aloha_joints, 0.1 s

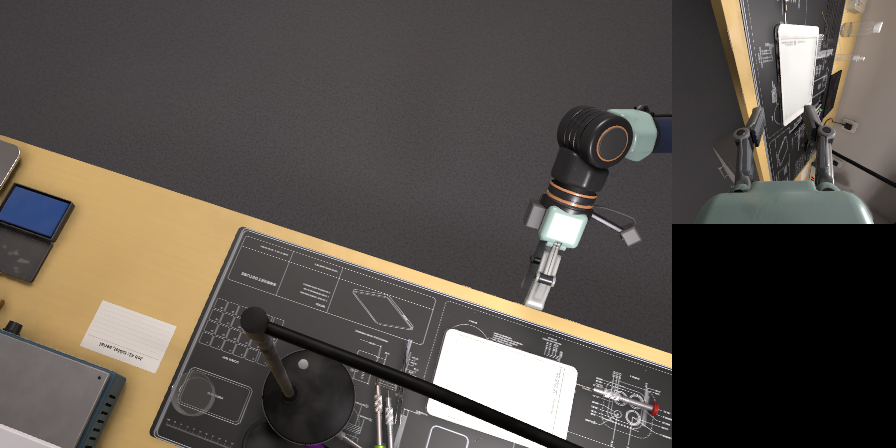R joints 61 -4 110 42 -81 31, 330 -273 79, 75 1 -66, 66 1 75, 50. Torso joints 330. Base. Camera 674 -456 962, -36 -13 -92, -33 94 0
[1.059, -0.063, 1.914, 0.734, -1.408, 0.541, 0.53, 0.330, 0.000, 0.000, 0.000]

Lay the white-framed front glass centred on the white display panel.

[1.178, -0.100, 1.994, 0.833, -1.494, 0.482, 0.64, 0.330, 0.000, 0.000, 0.000]
